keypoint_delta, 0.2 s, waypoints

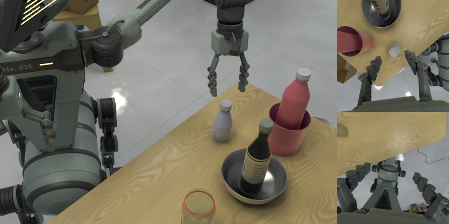R -287 520 434, 0 100 0, -97 0 -22, 116. L 163 633 762, 5 98 -20, -97 1 -23, 70. Camera 1573, 0 69 72, 100 0 0

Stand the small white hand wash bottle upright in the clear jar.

R500500500 L497503501499501500499501500
